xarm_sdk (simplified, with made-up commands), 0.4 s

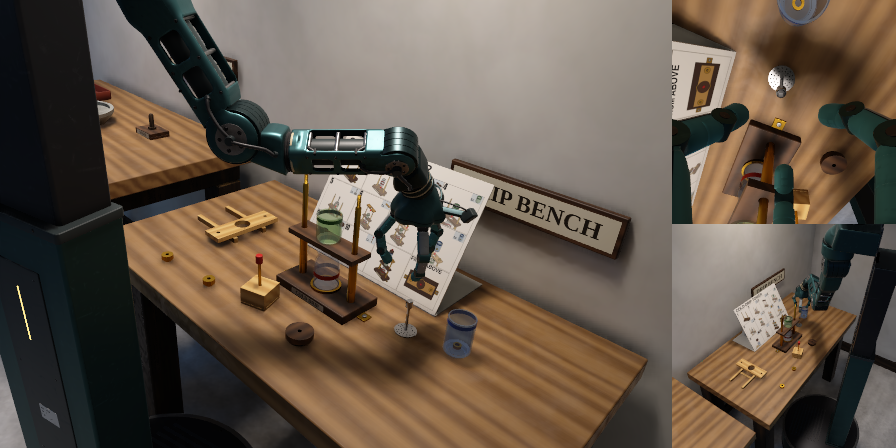R 309 -431 164, 0 1 -100, -93 37 0, 67, tips 0 -42 152, 36 21 152, -36 21 152. Base. Camera -545 -719 687, 79 42 -45, 49 -87 6
arm.set_servo_cartesian([309.1, -430.6, 163.7, 179.7, 0.4, -111.6])
arm.set_gripper_position(386)
arm.move_thumb(0.0, -42.1, 152.3)
arm.move_index(35.9, 20.7, 151.9)
arm.move_middle(-36.4, 21.0, 151.8)
base.move(0.0, 0.0, 0.0)

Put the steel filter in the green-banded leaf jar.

arm.set_servo_cartesian([315.5, -439.7, 117.1, 179.8, 0.0, -112.8])
arm.set_gripper_position(384)
arm.move_thumb(0.0, -41.4, 152.3)
arm.move_index(35.1, 20.6, 151.8)
arm.move_middle(-36.7, 20.7, 151.8)
base.move(0.1, 0.0, 0.0)
